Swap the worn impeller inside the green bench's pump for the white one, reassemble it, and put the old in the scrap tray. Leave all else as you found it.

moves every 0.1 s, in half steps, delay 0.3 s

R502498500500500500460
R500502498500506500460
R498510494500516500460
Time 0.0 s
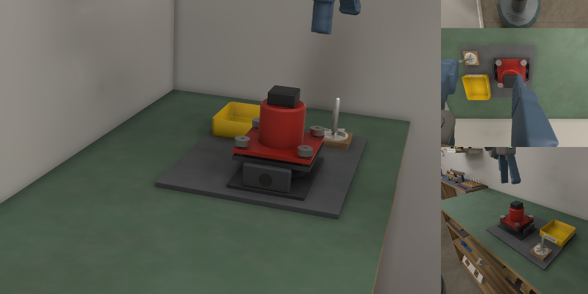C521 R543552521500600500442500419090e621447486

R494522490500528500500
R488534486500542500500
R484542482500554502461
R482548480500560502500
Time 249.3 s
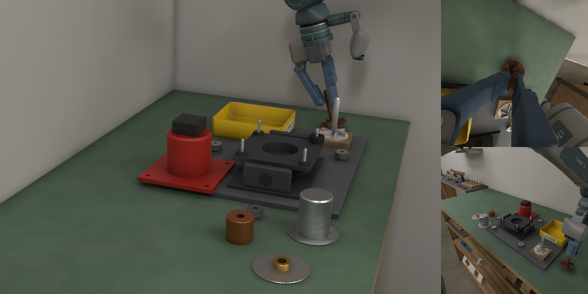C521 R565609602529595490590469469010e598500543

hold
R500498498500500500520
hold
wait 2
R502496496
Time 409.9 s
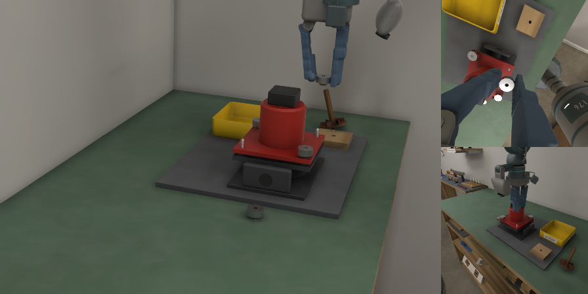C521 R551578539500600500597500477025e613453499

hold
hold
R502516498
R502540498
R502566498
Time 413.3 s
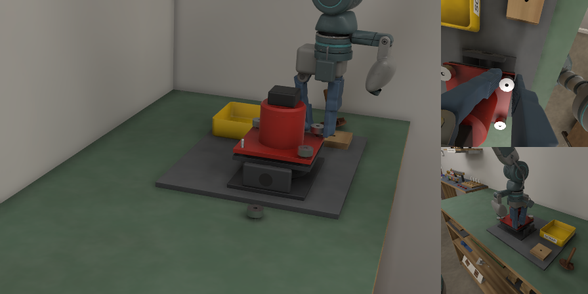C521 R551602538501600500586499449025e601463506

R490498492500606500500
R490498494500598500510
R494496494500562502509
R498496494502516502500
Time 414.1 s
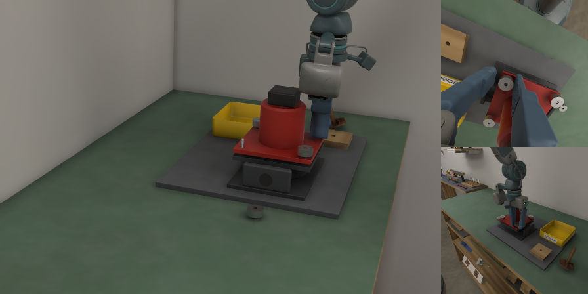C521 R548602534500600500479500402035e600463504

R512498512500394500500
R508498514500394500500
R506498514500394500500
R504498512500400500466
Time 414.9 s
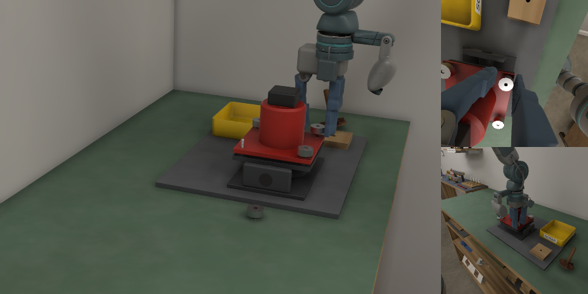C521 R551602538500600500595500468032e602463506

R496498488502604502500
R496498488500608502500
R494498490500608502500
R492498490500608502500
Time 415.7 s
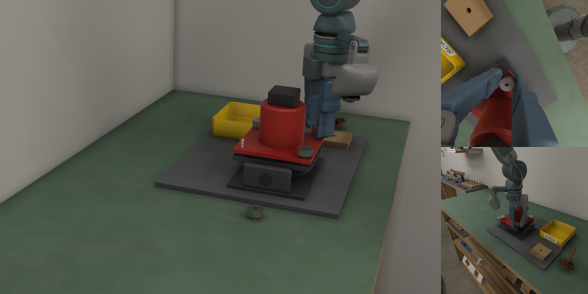C521 R550602536501600500525500403025e601463505

R506498494502460502500
R514496500502416500500
R516496506500396500500
R514498510500394500500
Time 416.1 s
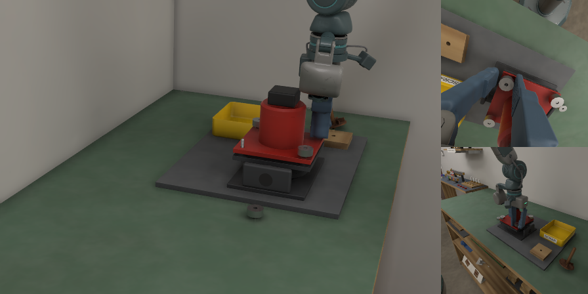C521 R548602534500600499480499402034e600463504

R510498512500394500500
R508498512500394500500
R506498512500394500500
R504498512500402500466
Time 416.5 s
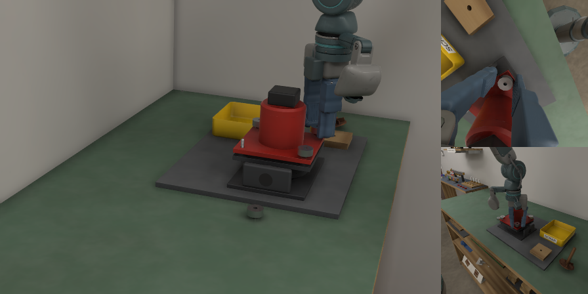C521 R550602535500600500546500411034e601463504

R500498508500438500500
R496498504500484500500
R498498496502540500500
R498498490502584500500
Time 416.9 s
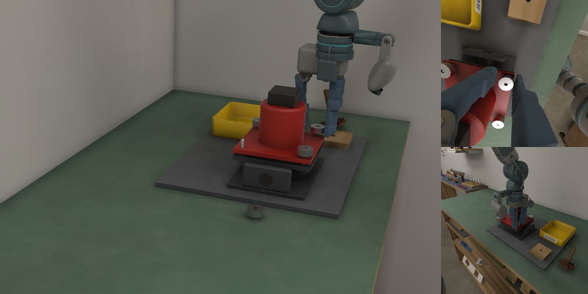C521 R551602538500600500595500468034e602463506

R498498488500604502500
R496498488500608502500
R494498490500608502500
R492498492500606502500
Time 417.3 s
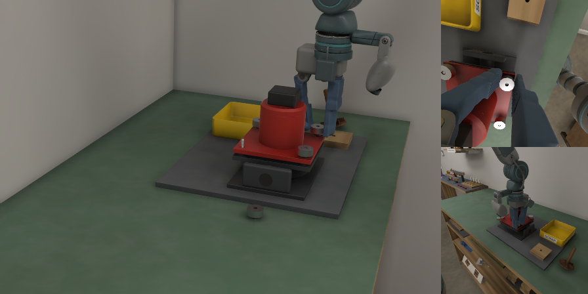C521 R551602538501600500587499450025e601463506

R492498492500606502500
R492498494500600502510
R496498494500562500509
R500498492500516500500
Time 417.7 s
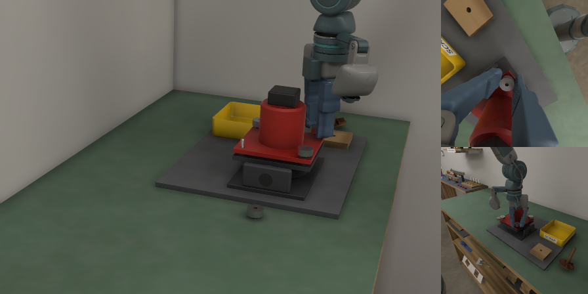C521 R549602535500600500525500403025e601463505

R506496496500460502500
R512496502500416502500
R516498506500396502500
R514498508500394500500
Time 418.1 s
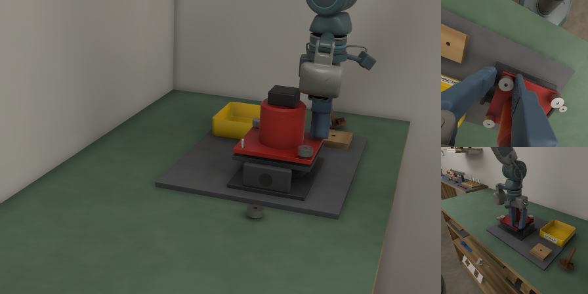C521 R548602534501600500480500402034e600463504

R510498510502394500500
R508498512502394500500
R506498514500394500500
R504496514500400500466
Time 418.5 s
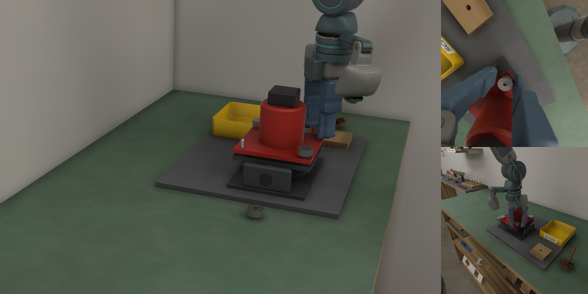C521 R551602535500600499546500411034e601463505

R500496508500438500500
R496498502500484500500
R498498494500540500500
R498498490502584500500
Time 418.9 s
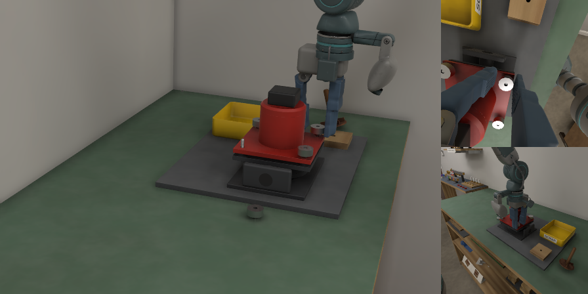C521 R551602538500600500595500469034e602463506

R498498488502604500500
R496498488500608502500
R494498488500608502500
R492498490500606502500
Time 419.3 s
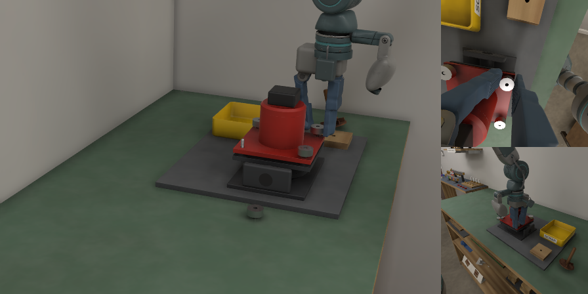C521 R551602538501600500587499450025e601463506

R490498492500606502500
R490498494500598502500
R494498496500562502500
hold
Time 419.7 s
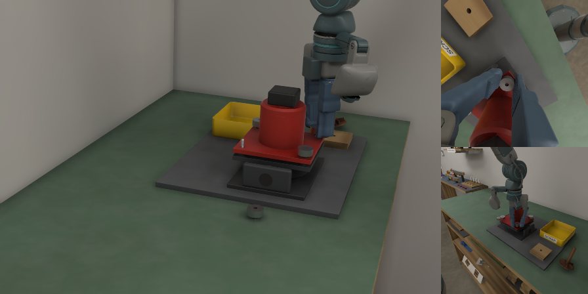C521 R550602536501600500525500403025e601463505

hold
R502498498502500500500
hold
hold
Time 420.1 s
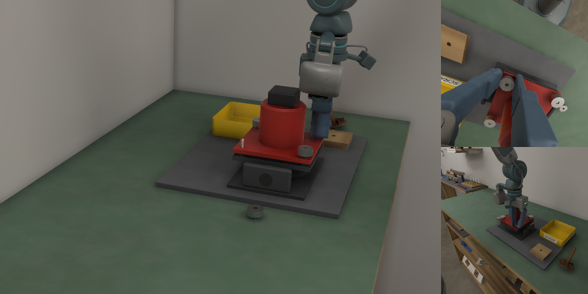C521 R548602535500600499478499402025e600463504

R502498496500500500510
R502498494500492500509
R506500494502456500500
R512498500502416502500
R516498506500398500500
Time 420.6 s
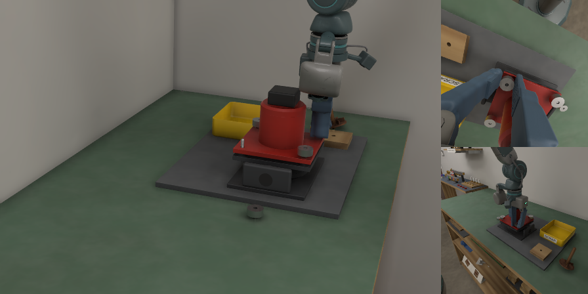C521 R548602535500600499478499402025e600463504

R514496510500396500500
R510498512500394500500
R510498512500394500500
R506498512500394500500
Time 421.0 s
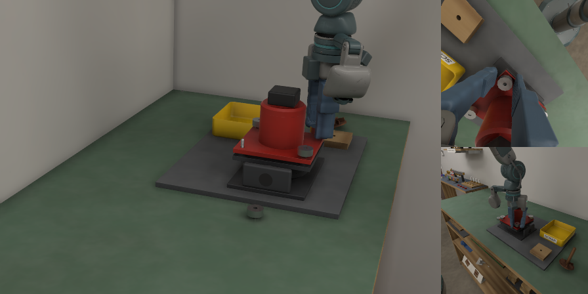C521 R550602535500600500528500404034e601463504

R504498512500400500466
R500498510502438500500
R496498504502484500500
R496498494500540500500
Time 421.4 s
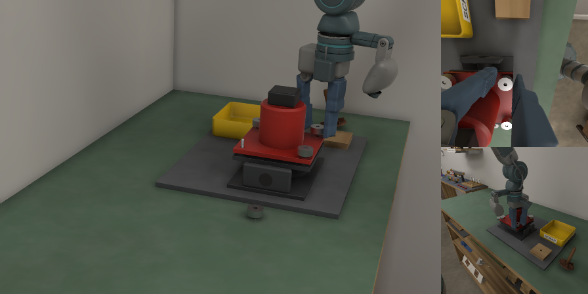C521 R551602537500600500588500452034e602463506

R498498488500584500500
R498498486500604500500
R496498486500608502500
R494498488500608502500
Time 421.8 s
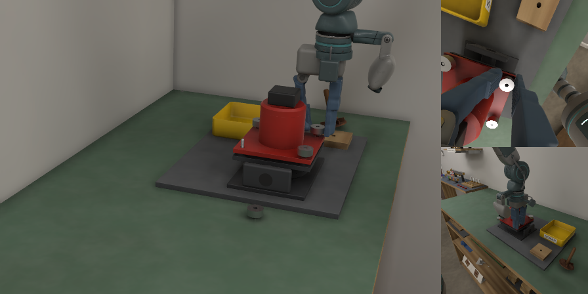C521 R551602539500600500594500467025e601463506

R492498490500608502500
R492498492500606502500
R492498492500598502510
R494498492500562502500
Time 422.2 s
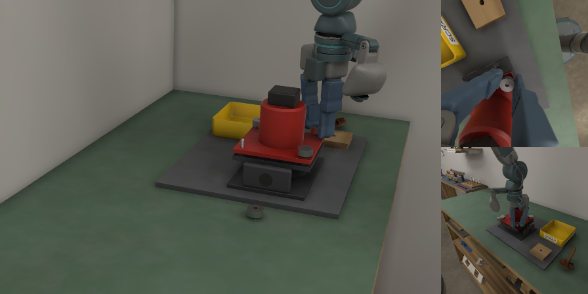C521 R550602536501600500544500410024e601463505

R498496492500516500500
R506496496502460500500
R512498502502416502500
R516498506500396502500
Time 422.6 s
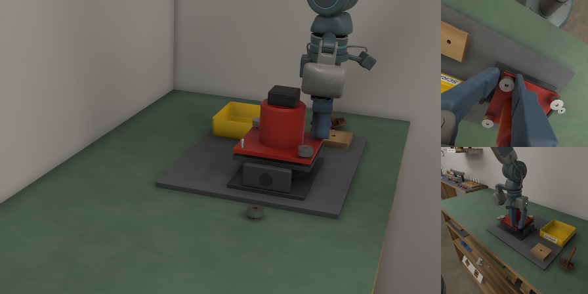C521 R548602535500600500480500402034e600463504

R514498508500394500500
R510498510500394500500
R508498512500394500500
R506496514500394500500
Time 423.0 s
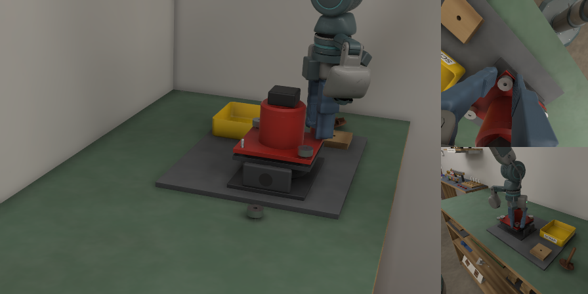C521 R550602535500600500528500404034e601463504

R504496514500402500466
R500498508502438500500
R498498502502484500500
R500498494500540500500
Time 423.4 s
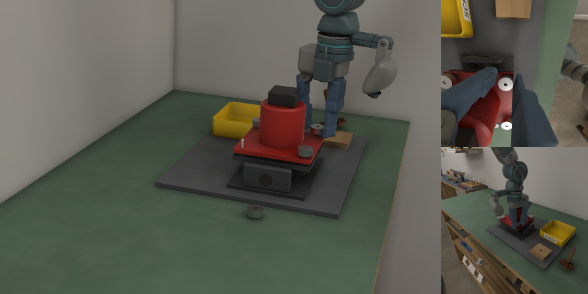C521 R551602538500600500588500452034e602463506

R500498490500584500500
R498498488500604500500
R496498488500606502500
R494498488500606502500
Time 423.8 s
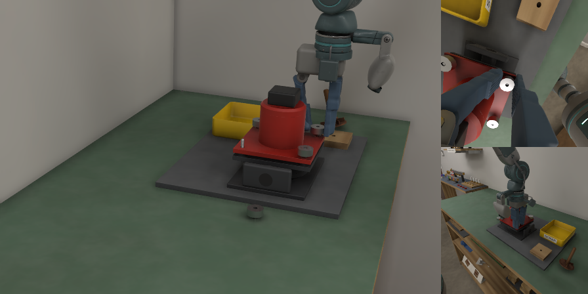C521 R551602539500600500594500466024e601463506

R494498490500606500500
R492498492500606500500
R492498492500598500510
R494498492500562500500
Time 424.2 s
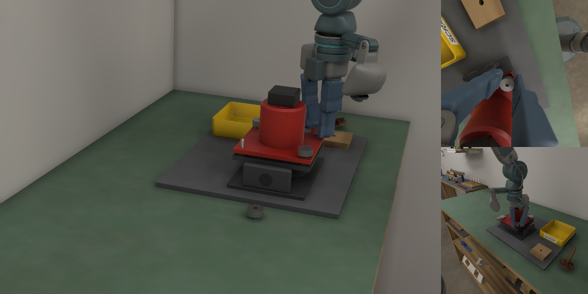C521 R550602536500600500543500410024e601463505

R498498492502516500500
R506498496500460502500
R514498502500416502500
R516498508500396500500
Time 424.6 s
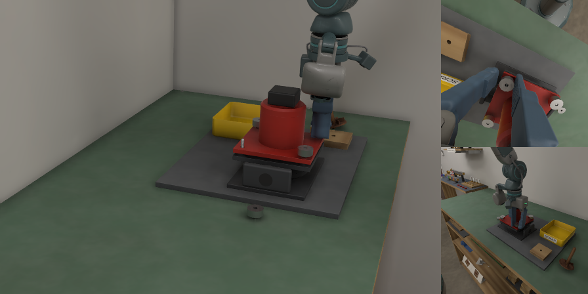C521 R548602535500600500479500402034e600463504

R514498508500394500500
R510498510500394500500
R508496512500394500500
R506496514500394500500
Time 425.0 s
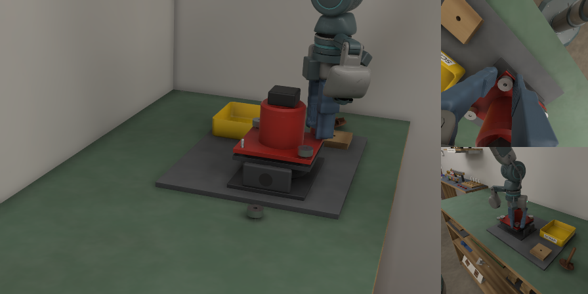C521 R550602535500600500528500404034e601463504

R504498512500400500466
R500498508502436500500
R496498502502484500500
R498498496500542500500
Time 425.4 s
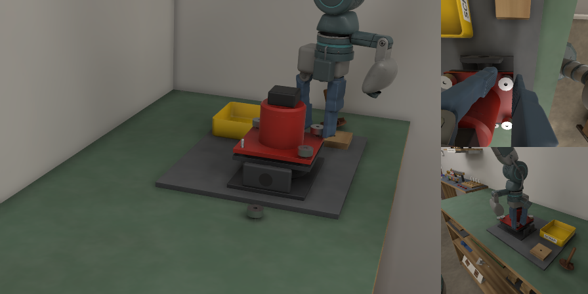C521 R551602538500600499588500452034e602463506

R500498490500584500500
R498498488500604502500
R498498488500606502500
R496498488500606502500
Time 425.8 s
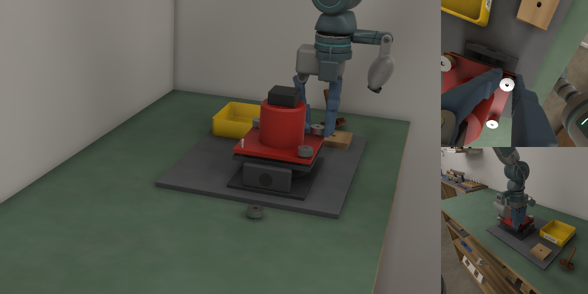C521 R551602538501600500594499466024e601463506

R494498490500606502500
R492498492502606500500
R492498492502598500510
R496498492500562502500
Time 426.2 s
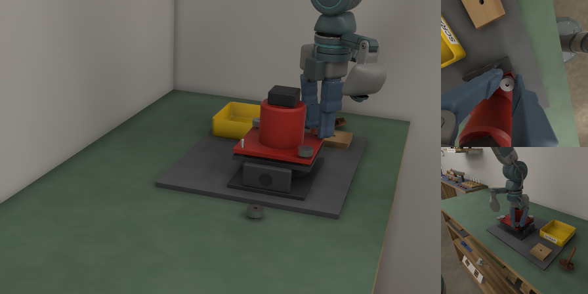C521 R550602536500600500544499410024e601463505

R500498492500516502500
R506496496502460500500
R512498502502416500500
R514498506500396500500
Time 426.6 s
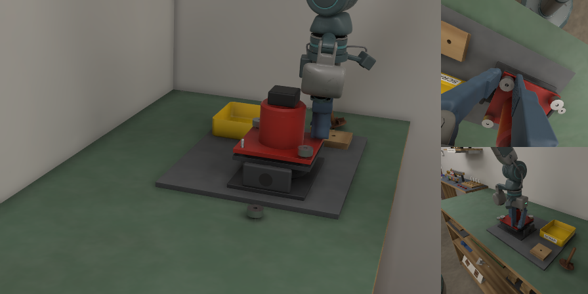C521 R548603535500600500480500402034e600463504

R514498510500394500500
R510498510500394500500
R508498512500394500500
R506496514500394500500
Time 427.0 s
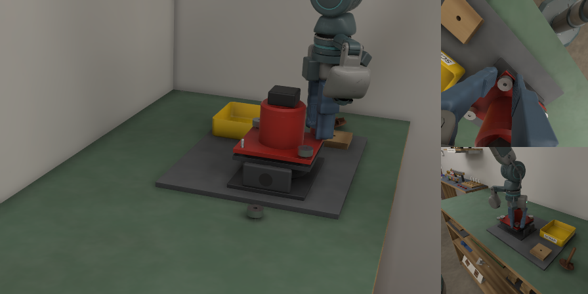C521 R550602535500600500528500404034e601463504

R504496512500402500500
R502498508500438500500
R502498502
hold
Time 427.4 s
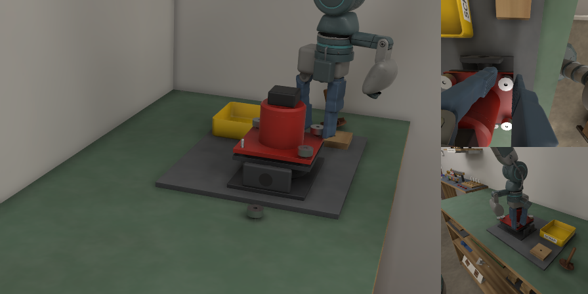C521 R551602538500600500588500452034e602463506

R502498498500500500500
hold
hold
R500498500502500500466
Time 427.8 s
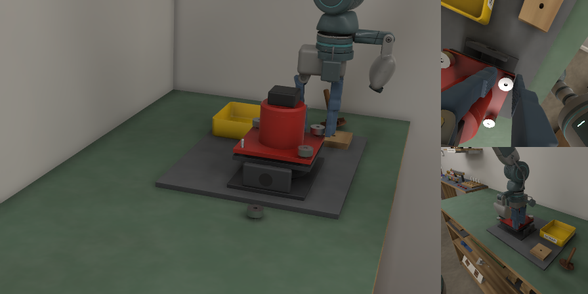C521 R551602539500600500598500478034e602463506

R498498500502508500500
R498498496500544500500
R500498490500582500500
R498498488500602500500
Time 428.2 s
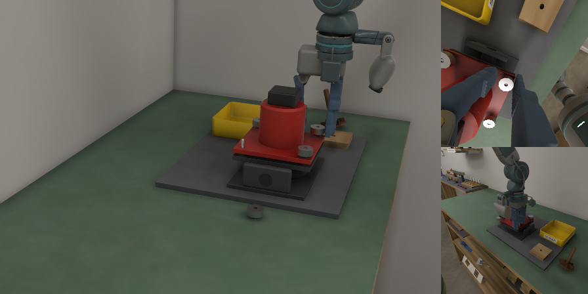C521 R551602539500600500598500478033e601463506

R496496488500606502500
R494498488500606502500
R494498490500606502500
R492496492500606502500
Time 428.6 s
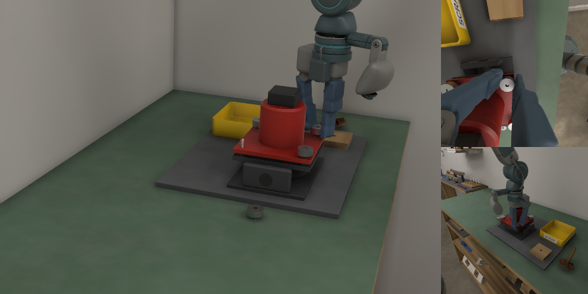C521 R551603537501600500568499427024e601463506

R492496492500600500510
R494496492502562502500
R500496492502516502500
R506498496500460500500
